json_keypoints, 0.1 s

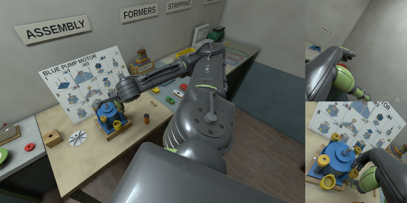R 364 -381 961, 5 -4 -100, 84 -53 7, 26, tips 15 26 124, 24 67 126, 6 67 126, -10 43 56, -22 41 51. L 432 335 1412, 95 -26 -16, -30 -91 -29, 96, tips 15 12 123, 21 -106 124, 4 -106 125, -13 -107 122, -28 -104 102. Base. Head -65 45. Camera 54 -74 1421, 30 -64 -71, -91 -43 0
{"right": {"points": [358.2, -375.7, 1080.3, 345.0, -368.5, 959.0, 383.9, -393.0, 962.1], "thumb": [14.7, 25.8, 124.4], "index": [24.3, 66.6, 125.6], "middle": [5.8, 67.0, 125.5], "ring": [-10.3, 42.7, 56.3], "little": [-21.9, 41.4, 51.1]}, "left": {"points": [317.9, 366.4, 1430.6, 414.7, 282.0, 1394.8, 449.5, 387.4, 1428.6], "thumb": [15.0, 12.0, 123.1], "index": [21.1, -105.6, 124.2], "middle": [4.0, -106.2, 125.3], "ring": [-12.6, -106.9, 121.5], "little": [-28.2, -104.4, 102.2]}, "base": [0.0, 0.0, 0.000], "head": [-1.131, 0.792]}

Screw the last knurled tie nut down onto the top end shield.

{"right": {"points": [355.3, -380.5, 1080.6, 341.2, -378.2, 959.2, 386.5, -386.0, 962.6], "thumb": [14.5, 25.5, 124.4], "index": [24.3, 66.5, 125.7], "middle": [5.7, 66.5, 125.4], "ring": [-10.3, 40.7, 63.3], "little": [-20.9, 39.4, 57.1]}, "left": {"points": [317.5, 366.3, 1430.7, 414.3, 281.9, 1395.0, 449.1, 387.3, 1428.7]}, "base": [0.1, 0.0, 0.000]}
